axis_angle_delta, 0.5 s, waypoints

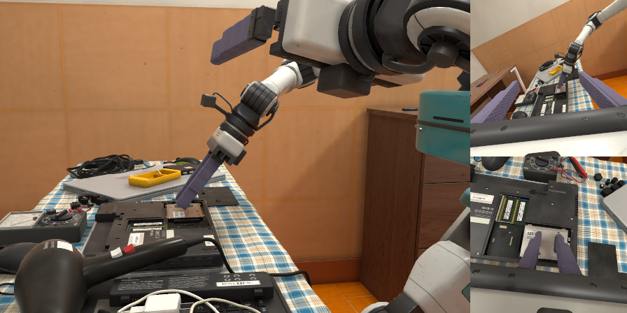R 573 -219 50, 61 -1 -80, -1 -100 0, 30. L 479 174 309, 22 -97 -12, -96 -19 -22, 128. Camera 607 682 293, -15 -97 -17, -99 16 0

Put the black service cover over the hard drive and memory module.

right position: -3.5 -9.1 2.7; rotation: -0.14 -0.95 0.28 1.6; gripper: 9.3
left position: -0.1 0.0 0.2; rotation: 0.23 -0.96 -0.12 0.1
